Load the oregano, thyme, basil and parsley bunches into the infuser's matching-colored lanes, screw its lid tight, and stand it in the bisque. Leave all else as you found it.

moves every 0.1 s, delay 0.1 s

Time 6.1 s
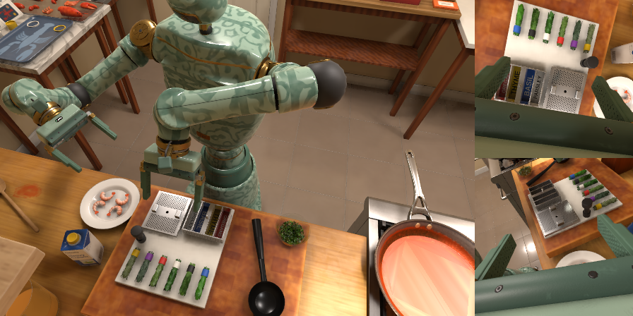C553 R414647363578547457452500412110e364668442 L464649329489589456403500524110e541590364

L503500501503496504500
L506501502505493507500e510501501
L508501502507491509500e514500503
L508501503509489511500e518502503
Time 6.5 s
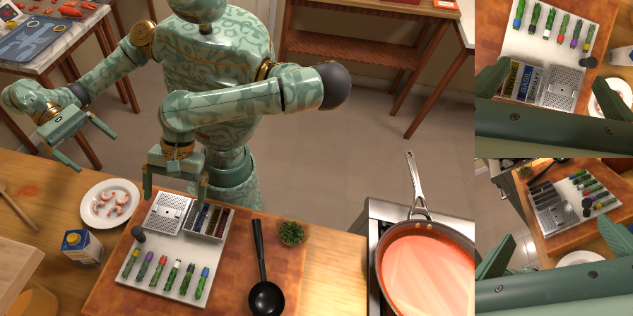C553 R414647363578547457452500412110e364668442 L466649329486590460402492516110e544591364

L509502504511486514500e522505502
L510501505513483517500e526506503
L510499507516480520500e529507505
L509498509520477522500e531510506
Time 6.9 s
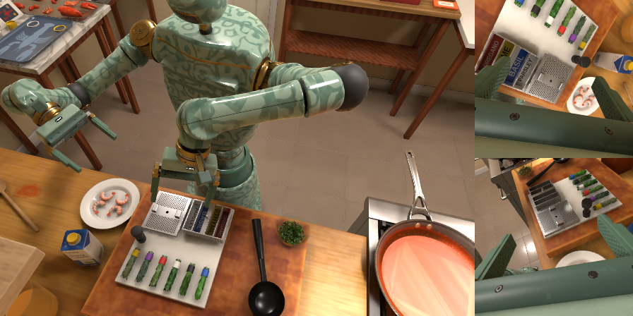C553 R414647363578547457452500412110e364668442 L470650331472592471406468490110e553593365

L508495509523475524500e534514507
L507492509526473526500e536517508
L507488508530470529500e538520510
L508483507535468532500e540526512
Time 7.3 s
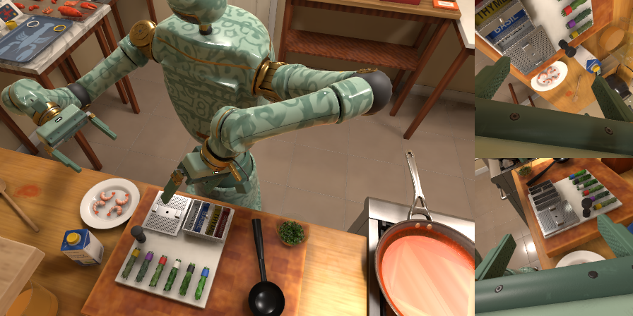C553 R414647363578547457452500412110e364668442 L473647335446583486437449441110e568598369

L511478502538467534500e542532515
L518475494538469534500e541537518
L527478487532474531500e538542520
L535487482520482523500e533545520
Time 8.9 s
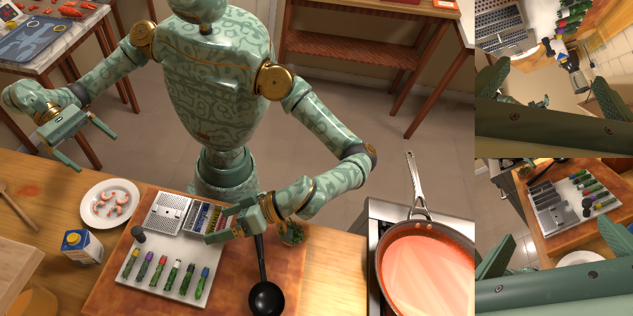C553 R414647363577547457452500412110e364668442 L486661322416554496468445423110e584658371

L463508507482519487500
L464503508481519487500
L466499508480519486500
L469497507480518486500
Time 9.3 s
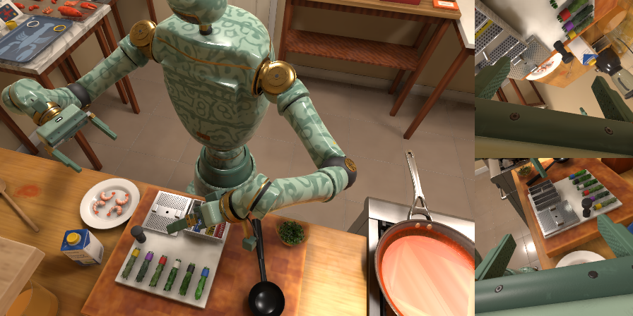C553 R414647363577547457452500412110e364668442 L470664325428570504437437455110e567658358

L472494505480517485500
L476492504481516485500
L480490503481514485500
L484490500481512485500
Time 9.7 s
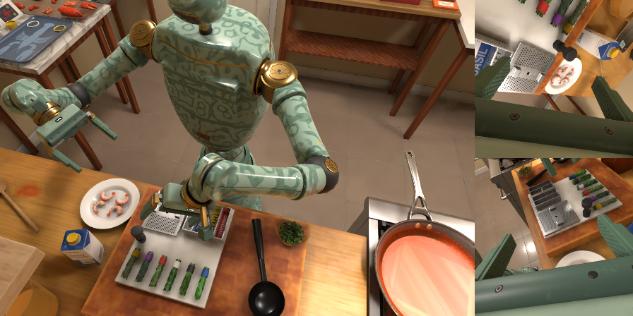C553 R414647363577547457452500412110e364668442 L458662326447584497416446492110e551648350

L489490497482510484500
L495491494482508484500
L499492492483506484500
L503494490485505485500e483479500
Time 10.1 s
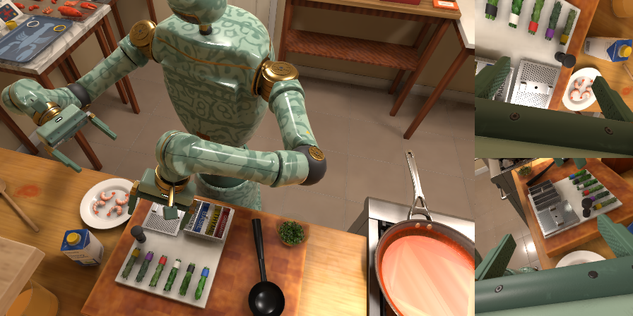C553 R414647363578547457452500412110e364668442 L454658324467592479406470517110e540635348

L505494489488503486500e486484501
L506495489490502488500
L505495492491501491500
L505496494493500493500
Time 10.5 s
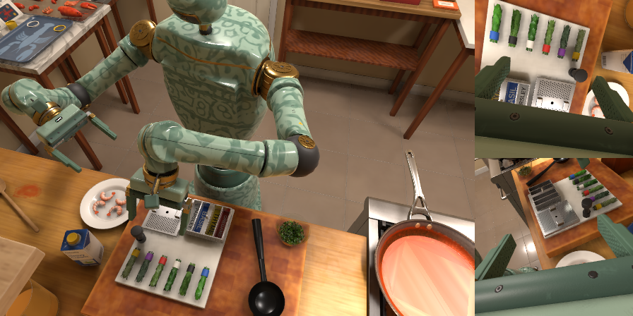C553 R414647363578547457452500412110e364668442 L456656319484592464404493525110e534626348

L503496496496500495500
L502498498
hold
hold
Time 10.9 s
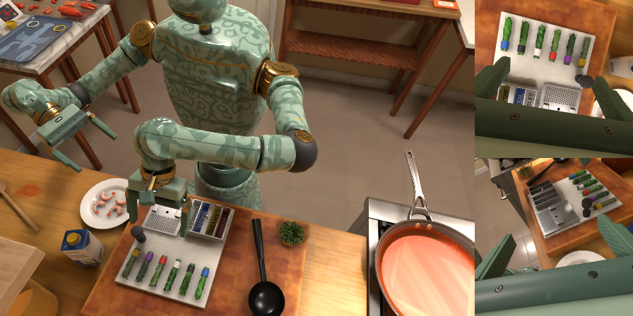C553 R414647363578547457452500412110e364668442 L457655317489591459403500526110e533623348

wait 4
L500499501
hold
hold
L501499501
hold
L501500500500500500460
L499509499500500500460
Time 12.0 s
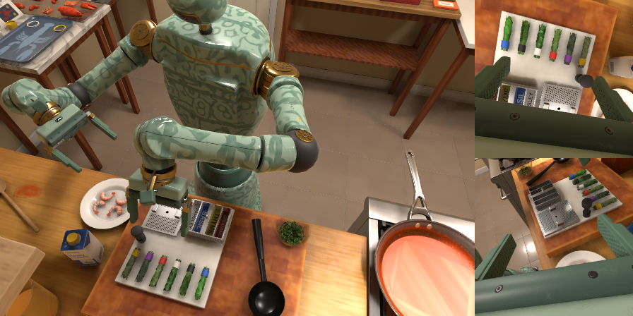C553 R414647363578547457452500412110e364668442 L457655318489591460403500525109e533623348

L498520497499500500460
L497532495499501500460
L497540494500501500474
L497537495
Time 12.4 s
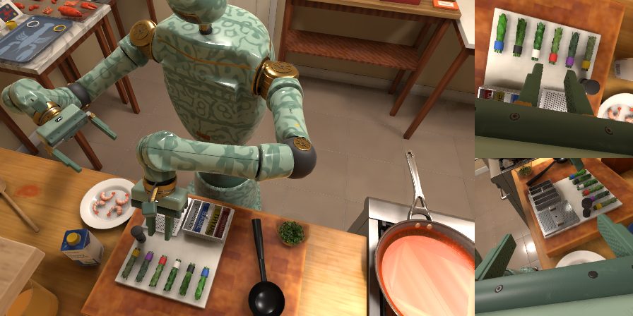C553 R414647363577547457452500412110e364668442 L456666316489591459403500526029e533628348

L498528496e500513499
L499515498e501504500
L500505500
hold
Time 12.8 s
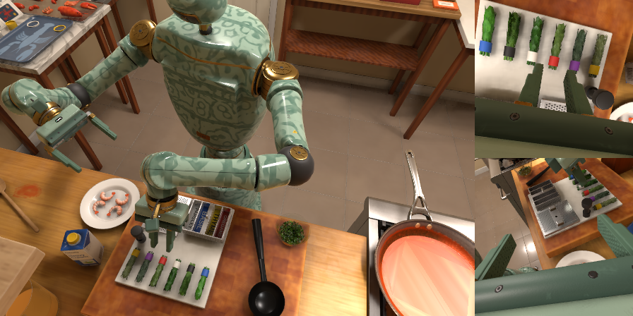C553 R414647363577547457452500412110e364668442 L455676314489591459404500526029e533634347

hold
L500505498
L499512496
L498519494
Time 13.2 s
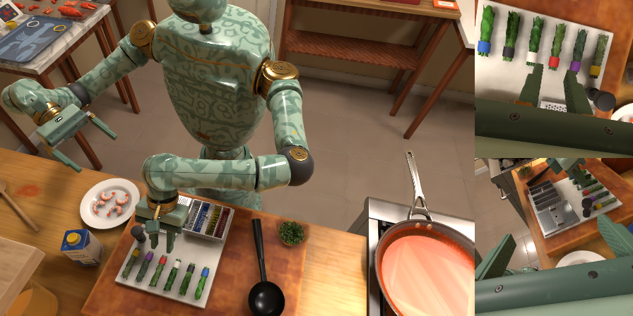C553 R414647363578547457452500412110e364668442 L455678314489591459404500526029e533635347

L497523493
L497520494
L499516495
L500511497
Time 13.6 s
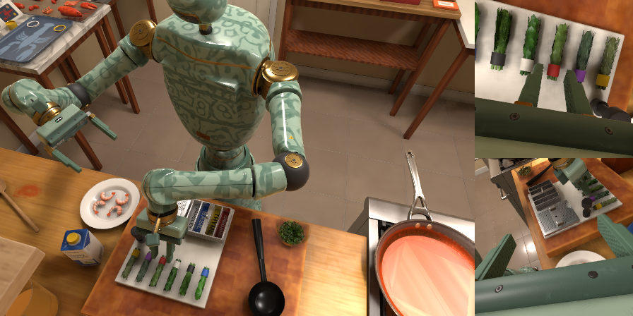C553 R414647363577547457452500412110e364668442 L454687311489591459404500527029e531640347

L500508498
L499503499
hold
hold
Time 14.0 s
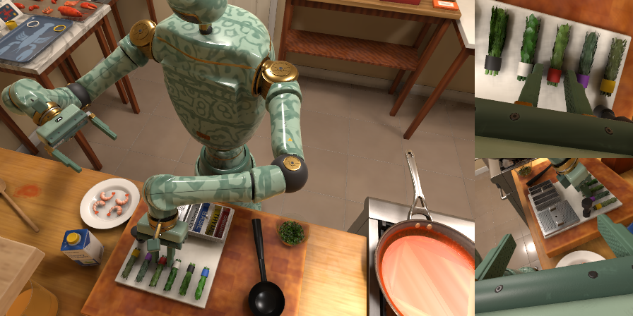C553 R414647363577547457452500412110e364668442 L454690310489591459404500527029e531642347

L501500501500501500484
L501500500
hold
hold
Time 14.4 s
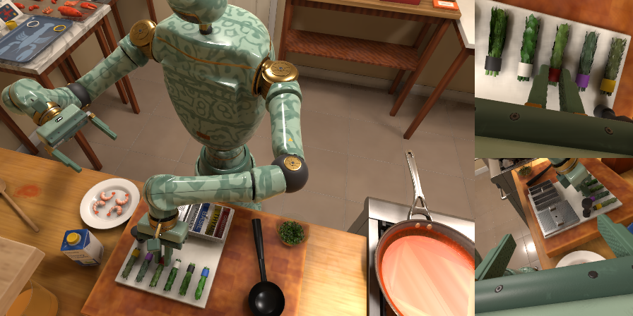C553 R414647363578547457452500412110e364668442 L454690310489591459404500527015e531642347

hold
L500499501500500500497
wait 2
L501490502
L502480504
L505470508
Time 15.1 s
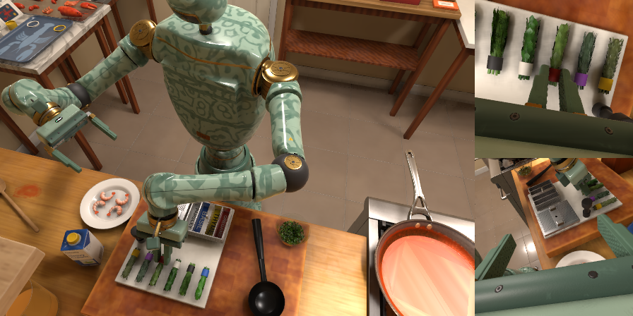C553 R414647363578547457452500412110e364668442 L454687310489591459404500527014e531641347

L509467511
L520474518502499500500
L530486524504499499500
L537494526504500499500
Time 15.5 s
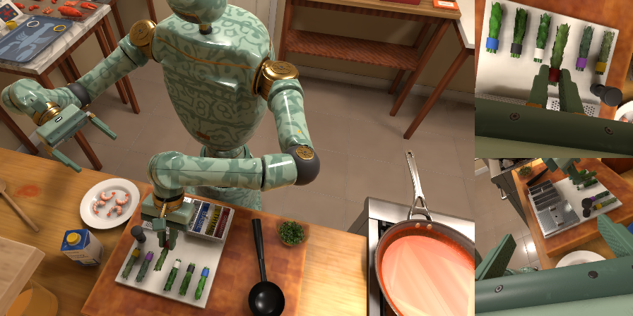C553 R414647363578547457452500412110e364668442 L460676316489591461404500527014e536634347

L539499527504500499500
L539501528505500498500
L538501528505500498500
L538500528505499498500
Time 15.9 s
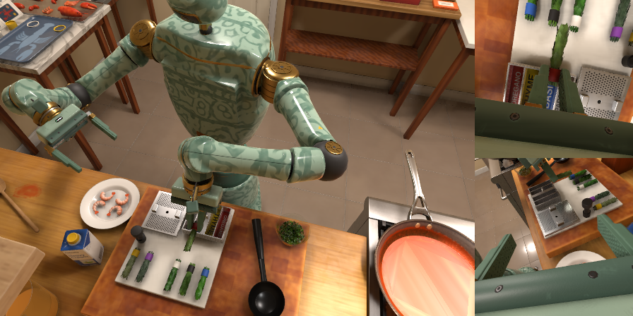C553 R414647363578547457452500412110e364668442 L477675328490594466404500527014e552633350

L538500527504499498500
L532501523504500499500
L524501518503500499500
L513500509
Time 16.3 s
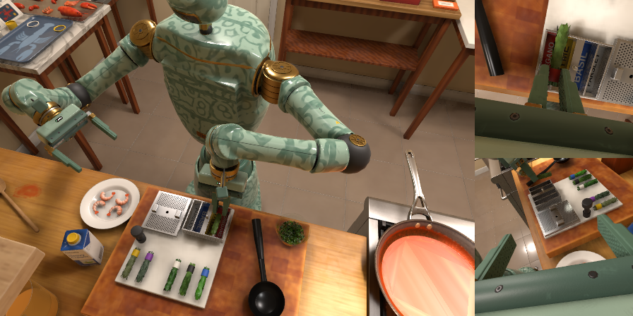C553 R414647363578547457452500412110e364668442 L491675339492595471404499526014e566634355

L504500503
hold
hold
L500502501504500499500
L500505502507500498500
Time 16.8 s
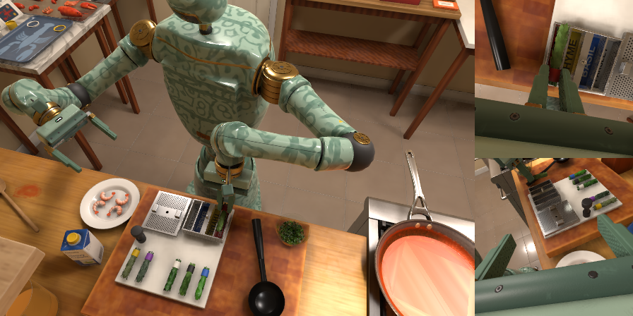C553 R414647363578547457452500412110e364668442 L493675340492596472403500526014e569634357

L499509502510500497500
L499511503511500497500
L499512503508500498500
L500512502504500499500
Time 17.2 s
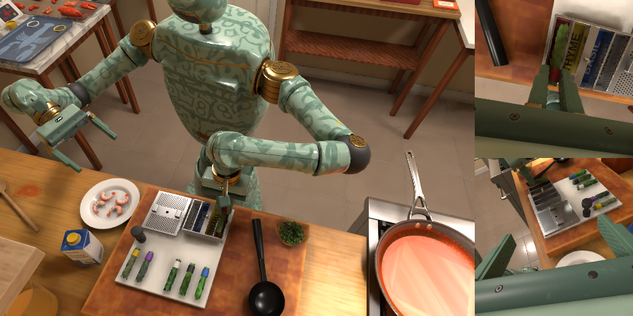C553 R414647363577547457452500412110e364668442 L493678341496599483403500526014e567635356

L500510501
L500507500501500500500
L500503500
L500500500500500500514
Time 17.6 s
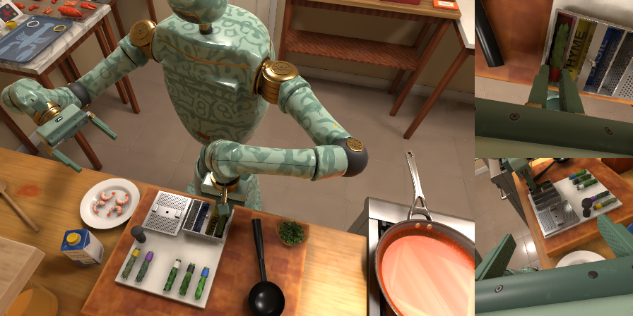C553 R414647363577547457452500412110e364668442 L493684341497599490403500526014e566637355

hold
hold
hold
hold
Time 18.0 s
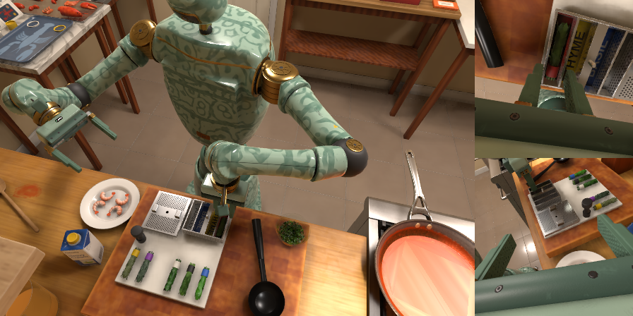C553 R414647363577547457452500412110e364668442 L493684341497599490403500526028e566637355

hold
L500490501
L499481500
L490476496499500500500
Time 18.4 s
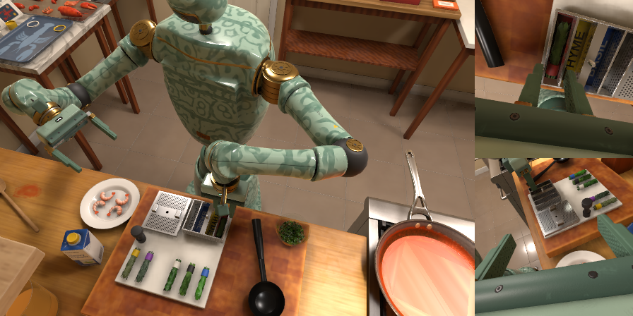C553 R414647363578547457452500412110e364668442 L493682341497599490403500526028e566636355

L478476491498500500500
L467484486497500501500
L461493483497500501500
L459497482496500501500
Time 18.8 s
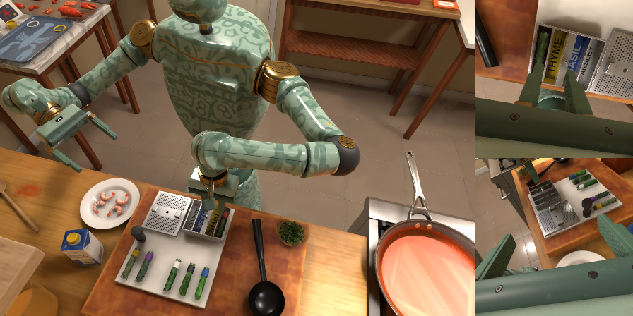C553 R414647363577547457452500412110e364668442 L484673337497599487403500526028e557632352

L458497482496501502500
L457497482496501502500
L457498482496500501500
L458501482496500501500
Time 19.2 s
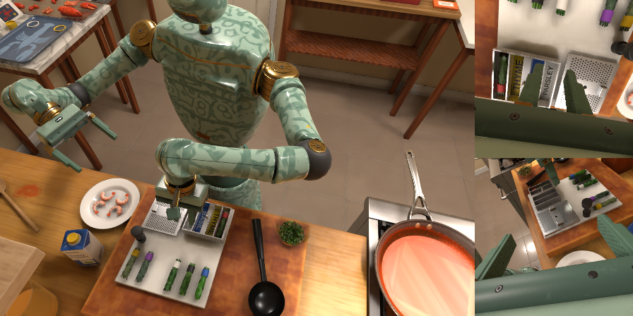C553 R414647363577547457452500412110e364668442 L466672329495598482404500527028e539630348

L458504482
L459508483
L460510484
L467510487
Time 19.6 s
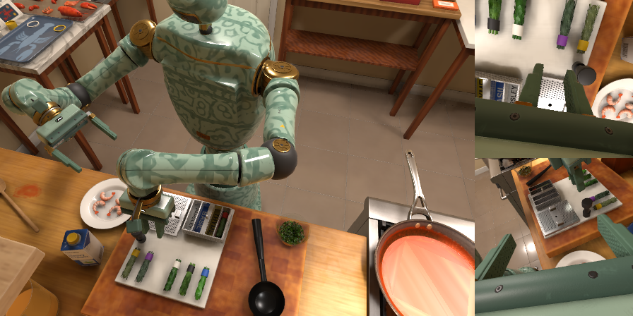C553 R414647363577547457452500412110e364668442 L447674321495598480404501527028e520630348

L476507490
L487503494
hold
hold
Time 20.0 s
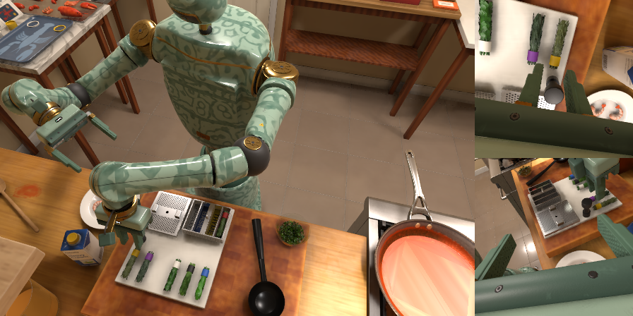C553 R414647363577547457452500412110e364668442 L436676316495598479404501527028e508631351

hold
L500510498
L499519496
L498525495499500501500
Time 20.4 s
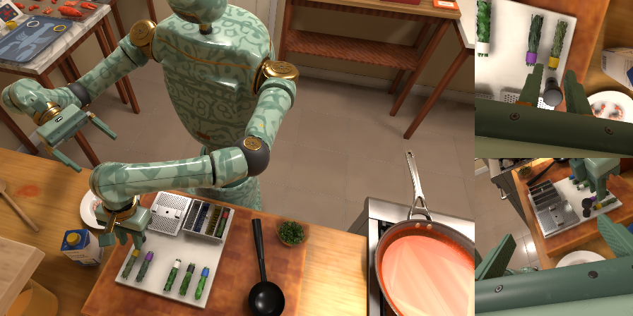C553 R414647363578547457452500412110e364668442 L436678316494598479404500527028e508632351

L498526495
L499521496
L499513498
L500506499
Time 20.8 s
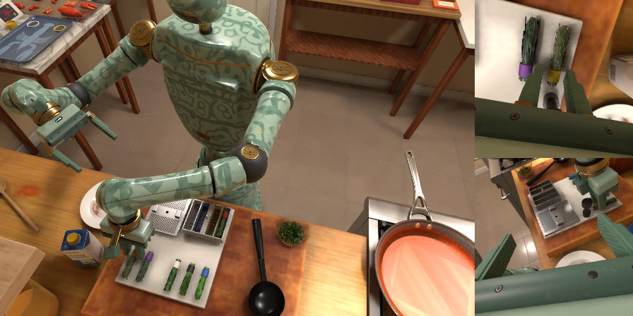C553 R414647363577547457452500412110e364668442 L435689314494597478404500527028e507638351

hold
hold
L500499501500500500484
hold
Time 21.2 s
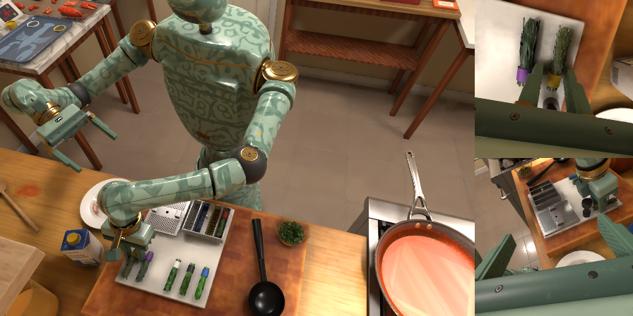C553 R414647363578547457452500412110e364668442 L435691313494597478404500527028e507639351

hold
hold
L500499500500500500497
hold
hold
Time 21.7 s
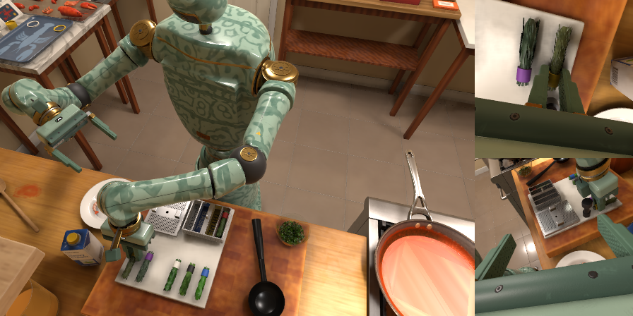C553 R414647363578547457452500412110e364668442 L435690313494597478404500527015e507639351

hold
L500489500
L500478500
L500467499
L502461499
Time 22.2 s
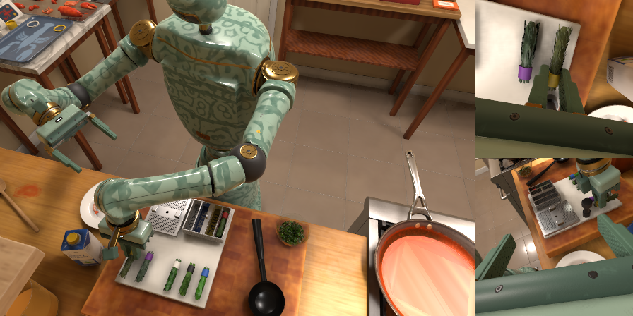C553 R414647363578547457452500412110e364668442 L435686313494597478404500527014e506636351

L513466506502500500500
L527478513503500499500
L538490519504500499500
L544500524505500498500e545504491
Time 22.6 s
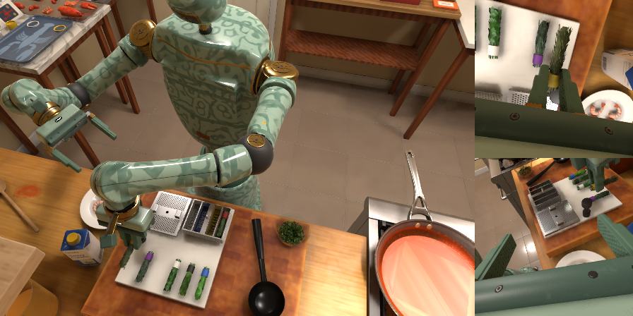C553 R414647363578547457452500412110e364668442 L440672315494598480404500527014e512628350

L546504526506499498500
L546505527506499498500
L546504527506500498500
L546504526506500498500
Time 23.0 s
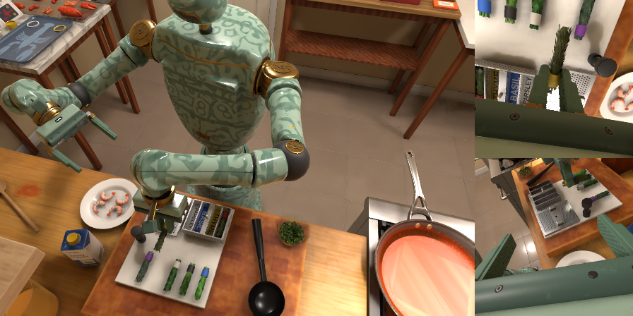C553 R414647363578547457452500412110e364668442 L459673326496599487403499526014e532630347

L546505526506500498500
L545505526506500498500
L538504522506500498500
L528503516504500498500
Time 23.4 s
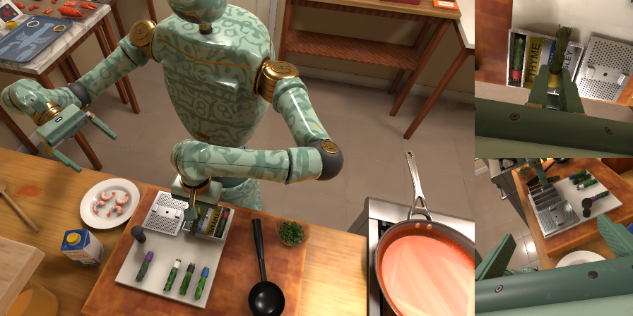C553 R414647363578547457452500412110e364668442 L479675337498600495404499526014e551632350

L515501510
L505500504
L501500501
hold
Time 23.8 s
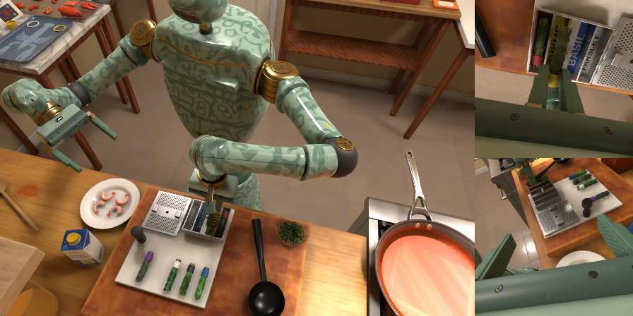C553 R414647363578547457452500412110e364668442 L486675342499600498404499526014e558633352

hold
hold
L500502500504500499500
L500505500507500498500
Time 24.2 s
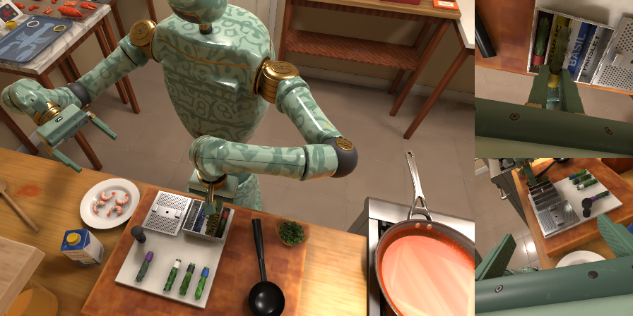C553 R414647363578547457452500412110e364668442 L486676342499600499404500526014e558633352

L500508500510500497500
L500510500511500497500
L500512500508500498500
L500512500504500499500
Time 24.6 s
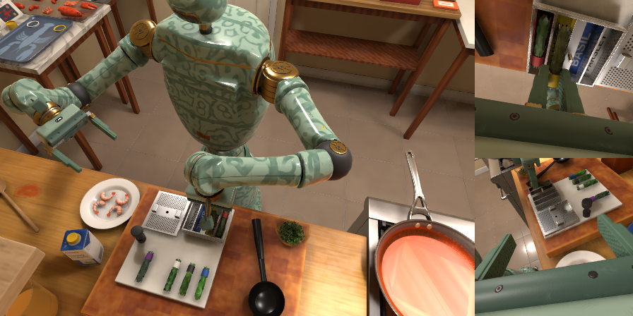C553 R414647363577547457452500412110e364668442 L486680341504599514403500526014e555634351

L500510501
L500507501
hold
L500501500500500500514
